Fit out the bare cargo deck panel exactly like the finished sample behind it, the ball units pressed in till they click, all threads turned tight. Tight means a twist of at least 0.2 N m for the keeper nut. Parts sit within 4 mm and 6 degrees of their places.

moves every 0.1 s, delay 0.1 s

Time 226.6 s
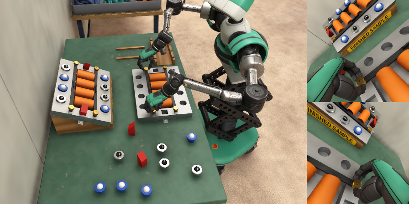C544 R491751579500600500400500500016t509532623i524560625m506566625r490540560l479540554e532696665 L501751496500600500600500498017t520469624i523435626m505439624r490460560l479461554e605703465

R500499505501532500500t514529488l500501498 L502500505500532500500t495473489i498519493m501510496r500499498
R501499504500524500500t515529488m500484493l500501498 L502500506500524500500t496473489i498520493m500509496l500499499
R501499503500512500500t516528488r500501499 L503499507m500507497r500499499l500499499
Rt518528489m499486494 L504499508500504499500
Lt508476490i497523492m500506497r500499499l500499499
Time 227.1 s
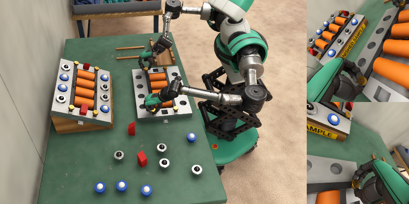C544 R490751580500600500409500541015t507532623i525562625m507562625r490541557l478542551e530696655 L500752495499600500591501459011t509464622i524435626m505443623r490459557l478459552e604703465

Rt516525490i497486495m499489495r500501499 Lt508479492i497521493
Rt507512497i498494498m500496498 Lt504490497i499509498m500503499
Rt499500500i499500500m501501500r500499500 Lt499500500i500499500m500499500l500501501
Rt500499500i500501500m501502500r500499501 Lt500501500i500499500r500500501
Rt500498500i500501500m501502500 Lt500501500i500498500m500498500
Rt501498500i500502500m500502500 Lt501502500m501498500
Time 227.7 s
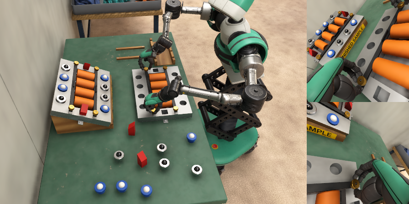C544 R490751580500600500409500542018t507530623i525564626m506564625r490541557l478542551e530696654 L501751496499600500591501458015t507466623i524433626m505441624r490458557l478459552e604703465

Rt501497500i500503500m500504500 Lt502502499i500497499m501498499
Rt501497500i500504500 Lt502502500i500498500
R501499501i500502500m500501500 Li499500500
Rt503498500r500499502l500498504 Lt502500500i500501500
Rt505499501i499500500m500500501r500499506l500499503 Lm500503499
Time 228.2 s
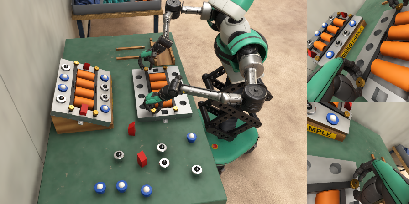C544 R490751581500600500409500542026t508527623i525568626m506567625r490541557l478542551e530696654 L501751497500600501590501457023t508471623i524431626m505436624r490458557l478459552e604703465

Rt506499501l501498506 L501499500500486499500t502499499m500504498
Ri499500500 L500498499500467499500t501498499e504496499
Rr500500502l500500503 L500498498500454500500
Rt501500500r500500502l500500502 L500499499500450501500m500505498
Rr500500502l500500502 L500500500500456501500t500498500
